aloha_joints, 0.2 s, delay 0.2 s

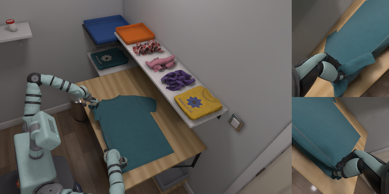R joints 105 67 -87 121 -135 86 -121, 508 -144 54, -23 1 -97, 97 -3 -23, 0, tips 13 31 106, 19 43 106, 2 42 106. L joints -7 135 15 114 118 -45 50, 509 335 129, -16 1 -99, -99 3 16, 0, tips 13 -32 104, 17 -45 105, 4 -44 104. Torso joints 127. Base. Camera 282 -704 1330, 38 58 -72, 87 -48 7
[-0.118, 2.350, 0.257, 1.983, 2.054, -0.793, 0.880, 0.00, 0.013, -0.032, 0.104, 0.017, -0.045, 0.105, 0.004, -0.044, 0.104, 1.832, 1.168, -1.517, 2.116, -2.356, 1.503, -2.107, 0.00, 0.013, 0.031, 0.106, 0.019, 0.043, 0.106, 0.002, 0.042, 0.106, 0.127, 0.000, 0.000, 0.000]

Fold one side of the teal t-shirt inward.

[-0.418, 2.161, 0.683, 1.965, 1.948, -1.050, 1.011, 0.00, 0.016, -0.060, 0.090, 0.016, -0.024, 0.095, 0.004, -0.036, 0.100, 1.833, 1.169, -1.517, 2.117, -2.355, 1.504, -2.108, 0.00, 0.017, 0.065, 0.089, 0.015, 0.023, 0.095, 0.004, 0.032, 0.100, 0.127, 0.000, 0.000, 0.000]
